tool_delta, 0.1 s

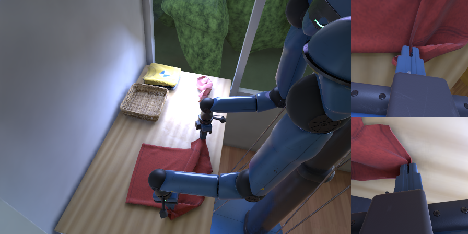R 176 1011 754, 1 100 -7, -17 7 98, 2. L 11 1001 380, 22 97 -4, 96 -22 -17, 3. Base. Camera 1036, 2 75 66, 100 -3 0

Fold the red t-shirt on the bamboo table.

R500500500500500500498 L493507489504502492497 B500500500
